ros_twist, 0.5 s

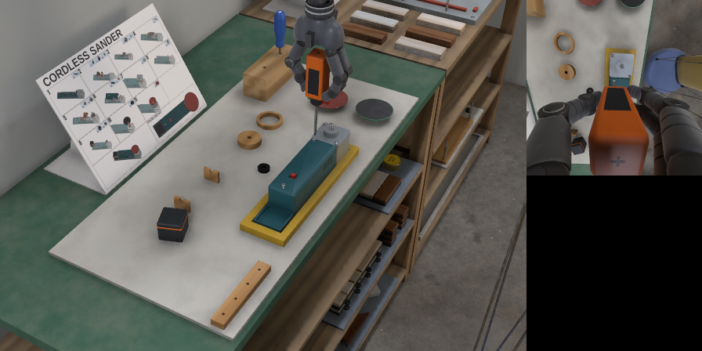R 603 -272 233, -1 0 -100, -94 33 1, 35, tips 0 -28 176, 15 29 178, -15 30 177. Base. Camera 438 1167 1158, 15 -76 -63, -98 -19 0

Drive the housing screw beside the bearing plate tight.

twist: {linear: {x: 0.001, y: 0.000, z: -0.013}, angular: {x: 0.00, y: 0.00, z: -0.02}}
gripper: {position: 0.020}
thumb: {thumb_x: 0.000, thumb_y: 0.000, thumb_z: 0.000}
index: {index_x: 0.000, index_y: 0.000, index_z: 0.000}
middle: {middle_x: 0.000, middle_y: 0.000, middle_z: 0.000}
cmd_vel: {linear: {x: 0.000, y: 0.000}, angular: {z: 0.000}}
